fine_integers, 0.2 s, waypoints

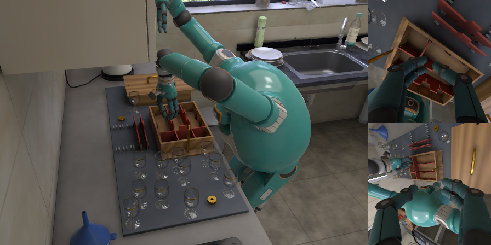R 353 -260 372, 5 51 -86, -7 -86 -51, 48, tips 0 -33 145, 12 32 147, -12 32 147. L 403 50 130, -1 2 -100, 51 -86 -2, 10, tips 0 14 145, 12 -13 147, -12 -13 147. Base. Camera 606 1088 828, -21 -80 -57, -97 24 2
35337,-25999,37208,-26060,1115,-418,4795,0,-3310,14541,1152,3211,14655,-1151,3179,14666,40340,5013,13028,-30094,-8221,49,1006,0,1421,14526,1151,-1304,14661,-1152,-1287,14679,0,0,0

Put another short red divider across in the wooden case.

35340,-25997,37207,-26076,1134,-424,4808,0,-3322,14537,1151,3231,14647,-1152,3188,14659,44751,3444,13028,-28044,-14155,-92,970,0,1433,14525,1152,-1316,14657,-1152,-1267,14671,24,-4,1
